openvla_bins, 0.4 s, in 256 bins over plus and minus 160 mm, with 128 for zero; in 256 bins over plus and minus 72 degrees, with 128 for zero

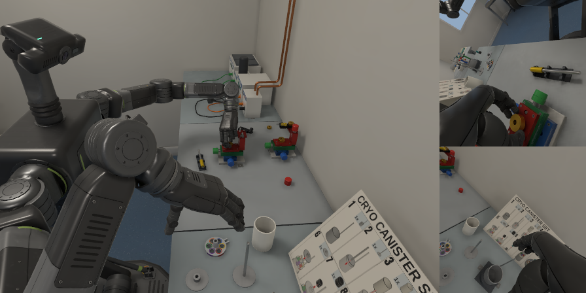R -31 136 483, -2 82 57, 96 -14 24, 96, tips 15 -12 123, 21 106 124, 4 106 125, -13 107 122, -28 104 102. L 43 -19 1185, 21 84 49, 35 -54 77, 29, tips 16 -26 124, 24 -70 125, 6 -70 125, -9 -40 59, -21 -40 53. Base. Camera 746, 2 -82 -57

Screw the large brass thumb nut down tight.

128 128 128 128 128 128 255 128 128 128 128 128 128 128 128 128 128 128 128 128 128 128 128 128 128 129 68 87 81 127 129 128 127 129 128 128 128 128 128 128 132 128 128 131 128 128 128
